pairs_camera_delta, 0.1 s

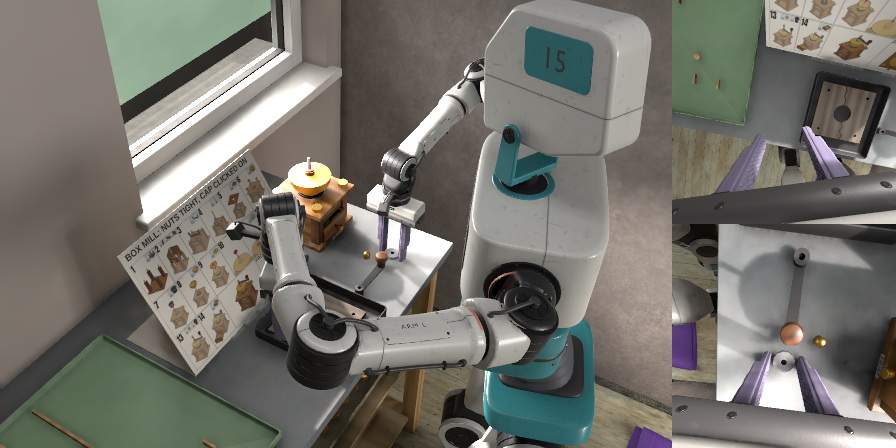R 137 66 1772, 0 76 65, -83 -36 42, 42. L -93 177 1359, 0 76 65, 19 -64 75, 61. Base. Camera 1215, 0 -76 -65

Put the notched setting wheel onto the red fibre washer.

R: grip=-20 | base forward=+0 left=+0 turn_left=+0.0
